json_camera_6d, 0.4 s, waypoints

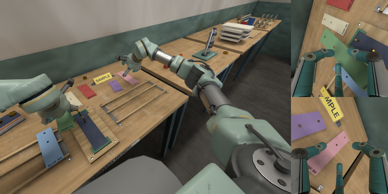R -113 -171 780, -45 22 87, 39 -82 41, 72, tips 0 -44 147, 38 22 147, -38 22 147. L -338 52 495, -38 26 89, 92 5 38, 42, tips 0 31 146, 20 -11 143, -27 -20 147. Base. Camera 464, 0 -74 -67
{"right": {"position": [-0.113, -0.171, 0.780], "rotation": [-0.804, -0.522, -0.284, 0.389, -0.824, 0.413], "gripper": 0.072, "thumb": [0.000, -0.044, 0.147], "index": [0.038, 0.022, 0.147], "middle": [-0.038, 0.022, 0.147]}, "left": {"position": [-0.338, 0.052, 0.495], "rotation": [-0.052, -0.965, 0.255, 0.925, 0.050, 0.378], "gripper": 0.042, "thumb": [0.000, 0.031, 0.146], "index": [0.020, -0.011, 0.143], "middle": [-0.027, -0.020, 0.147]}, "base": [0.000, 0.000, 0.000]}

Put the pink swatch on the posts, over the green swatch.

{"right": {"position": [-0.113, -0.171, 0.780], "rotation": [-0.804, -0.522, -0.284, 0.389, -0.824, 0.413], "gripper": 0.072, "thumb": [0.000, -0.045, 0.147], "index": [0.038, 0.022, 0.147], "middle": [-0.038, 0.022, 0.147]}, "left": {"position": [-0.264, 0.091, 0.455], "rotation": [-0.164, -0.955, 0.246, 0.895, -0.039, 0.445], "gripper": 0.027, "thumb": [0.000, 0.024, 0.144], "index": [0.020, -0.011, 0.143], "middle": [-0.019, -0.011, 0.143]}, "base": [0.000, 0.000, 0.000]}
